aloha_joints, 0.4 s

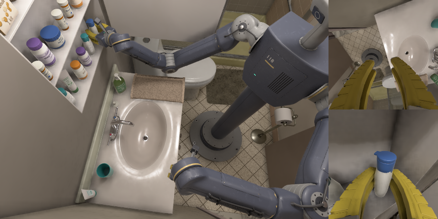R joints 37 29 18 97 -7 -101 -116, 572 -773 325, 21 -94 -28, -98 -21 1, 31. L joints 96 17 -86 73 -122 119 -130, 673 57 288, -6 -6 -100, 55 -83 1, 41. Camera 769 45 1066, -26 -29 -92, -78 63 2
[1.679, 0.293, -1.498, 1.267, -2.129, 2.079, -2.272, 0.37, 0.654, 0.510, 0.308, 1.687, -0.128, -1.768, -2.023, 0.28]

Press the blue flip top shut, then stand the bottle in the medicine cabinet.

[1.680, 0.294, -1.498, 1.268, -2.129, 2.079, -2.272, 0.36, 0.649, 0.487, 0.308, 1.727, -0.132, -1.798, -2.028, 0.44]
